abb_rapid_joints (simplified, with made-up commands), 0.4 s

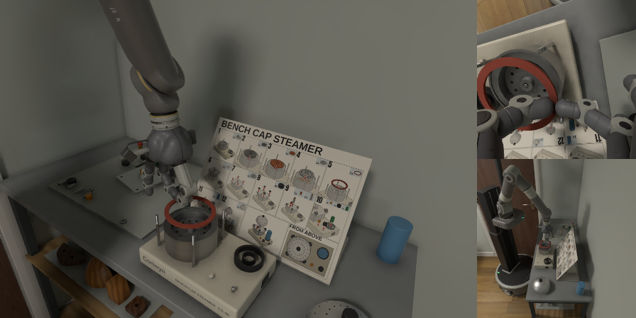R joints 21 30 32 127 -56 38 -58, 490 24 944, 6 -13 -99, -11 98 -14, 2, tips 0 -16 158, 30 95 176, 0 9 160, -30 95 176. Torso joints 834. Base. Camera 282 -511 1342, 51 73 -45, 84 -54 7
MoveAbsJ [20.5,29.8,32.3,127.3,-56.2,38.4,-57.7], v10, fine, tool0;
g_MoveTo 1.6;
Set_thumb [0.0,-16.1,158.4];
Set_index [30.3,94.7,176.2];
Set_middle [0.0,8.8,159.7];
Set_ring [-30.3,94.7,175.7];
Set_torso [833.8];
Set_base [0.0,0.0,0.0];

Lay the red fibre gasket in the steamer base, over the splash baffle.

MoveAbsJ [18.4,31.9,29.5,127.5,-59.3,35.7,-53.6], v50, fine, tool0;
g_MoveTo 0.5;
Set_thumb [0.0,-8.1,153.3];
Set_index [30.3,95.1,176.7];
Set_middle [0.0,0.8,155.7];
Set_ring [-30.3,93.7,176.7];
Set_base [0.1,0.0,0.0];
